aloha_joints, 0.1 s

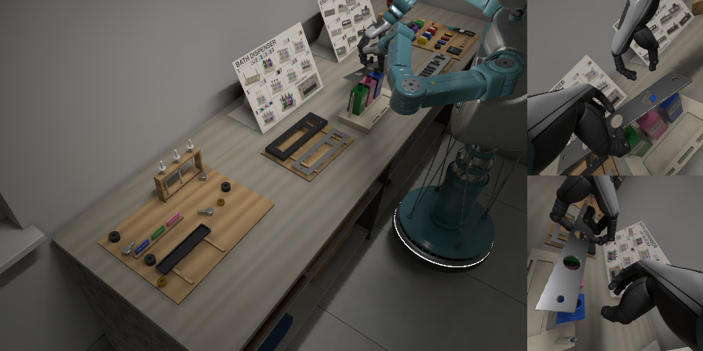R joints 108 32 -99 106 -109 53 -135, 524 -38 207, 2 2 -100, 79 62 3, 33, tips 14 23 124, 24 71 126, 7 71 125. L joints 92 42 -77 120 62 -75 57, 489 95 217, -3 -7 -100, -92 38 0, 21, tips 17 -22 107, 18 -72 108, 6 -45 63. Torso joints 286. Base. Camera 246 1599 1139, 29 -63 -72, -91 -42 1
[1.600, 0.739, -1.345, 2.089, 1.077, -1.310, 0.997, 0.22, 0.017, -0.022, 0.107, 0.018, -0.072, 0.108, 0.006, -0.045, 0.063, 1.882, 0.557, -1.730, 1.847, -1.903, 0.933, -2.362, 0.34, 0.014, 0.023, 0.124, 0.024, 0.071, 0.126, 0.007, 0.071, 0.125, 0.286, 0.000, 0.000, 0.000]

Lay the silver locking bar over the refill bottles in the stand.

[1.571, 0.616, -1.386, 2.048, 0.956, -1.351, 1.210, 0.06, 0.018, -0.037, 0.102, 0.020, -0.057, 0.102, 0.006, -0.045, 0.063, 1.901, 0.646, -1.734, 1.835, -1.874, 0.968, -2.379, 0.34, 0.015, 0.022, 0.124, 0.024, 0.072, 0.126, 0.007, 0.071, 0.125, 0.286, 0.000, 0.000, 0.000]
